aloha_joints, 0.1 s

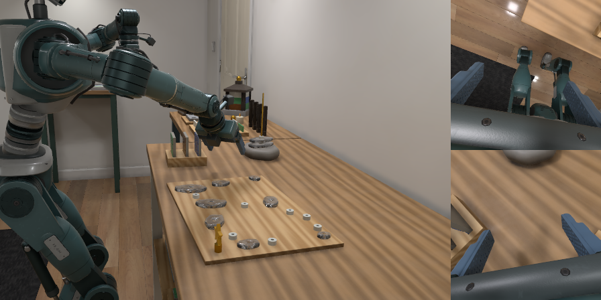R joints 84 70 -104 109 -95 28 -4, 507 -242 77, 51 48 -71, 68 -73 0, 94. L joints 101 51 -75 131 -69 103 -97, 309 170 250, 0 0 -100, 0 -100 0, 110. Torso joints 413. Base. Camera 19 -1359 387, 39 89 -25, 92 -39 2
[1.771, 0.886, -1.314, 2.279, -1.198, 1.792, -1.689, 1.00, 1.470, 1.220, -1.821, 1.907, -1.664, 0.482, -0.077, 0.85, 0.413, 0.000, 0.000, 0.000]

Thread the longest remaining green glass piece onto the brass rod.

[1.771, 0.886, -1.314, 2.279, -1.199, 1.792, -1.689, 1.00, 1.409, 1.379, -1.781, 1.916, -1.251, 0.539, -0.668, 0.85, 0.413, 0.000, 0.000, 0.000]
